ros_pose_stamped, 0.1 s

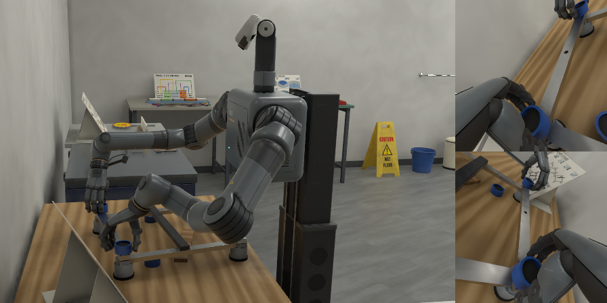R 524 -383 99, 0 -1 -100, 25 97 -1, 58, tips 17 9 124, 27 84 124, 6 84 125, -16 84 121. L 466 -6 99, -1 0 -100, -86 50 0, 58, tips 16 -10 123, 27 -84 124, 6 -84 125, -16 -84 121. Base. Camera 546 1445 712, -25 -94 -22, -97 25 3
right_pose: {position: {x: 0.5235, y: -0.3834, z: 0.0985}, orientation: {x: 0.124, y: 0.992, z: -0.006, w: 0.003}}
right_gripper: {position: 0.0583}
right_thumb: {thumb_x: 0.0166, thumb_y: 0.0091, thumb_z: 0.1236}
right_index: {index_x: 0.0269, index_y: 0.0838, index_z: 0.1244}
right_middle: {middle_x: 0.0056, middle_y: 0.0841, middle_z: 0.1247}
right_ring: {ring_x: -0.0159, ring_y: 0.0844, ring_z: 0.1212}
left_pose: {position: {x: 0.4658, y: -0.0062, z: 0.0989}, orientation: {x: 0.498, y: -0.867, z: 0.000, w: 0.004}}
left_gripper: {position: 0.0578}
left_thumb: {thumb_x: 0.0163, thumb_y: -0.0098, thumb_z: 0.1233}
left_index: {index_x: 0.0270, index_y: -0.0840, index_z: 0.1245}
left_middle: {middle_x: 0.0056, middle_y: -0.0842, middle_z: 0.1245}
left_ring: {ring_x: -0.0159, ring_y: -0.0838, ring_z: 0.1208}
base: {forward: 0.0000, left: 0.0000, turn_left: 0.000}

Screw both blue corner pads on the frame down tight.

right_pose: {position: {x: 0.5246, y: -0.3824, z: 0.1003}, orientation: {x: -0.106, y: 0.994, z: -0.002, w: -0.001}}
right_gripper: {position: 0.0545}
right_thumb: {thumb_x: 0.0166, thumb_y: 0.0132, thumb_z: 0.1236}
right_index: {index_x: 0.0269, index_y: 0.0808, index_z: 0.1244}
right_middle: {middle_x: 0.0056, middle_y: 0.0811, middle_z: 0.1247}
right_ring: {ring_x: -0.0159, ring_y: 0.0814, ring_z: 0.1212}
left_pose: {position: {x: 0.4661, y: -0.0062, z: 0.0998}, orientation: {x: 0.684, y: -0.730, z: 0.000, w: -0.002}}
left_gripper: {position: 0.0540}
left_thumb: {thumb_x: 0.0173, thumb_y: -0.0138, thumb_z: 0.1233}
left_index: {index_x: 0.0269, index_y: -0.0810, index_z: 0.1245}
left_middle: {middle_x: 0.0056, middle_y: -0.0812, middle_z: 0.1245}
left_ring: {ring_x: -0.0159, ring_y: -0.0808, ring_z: 0.1208}
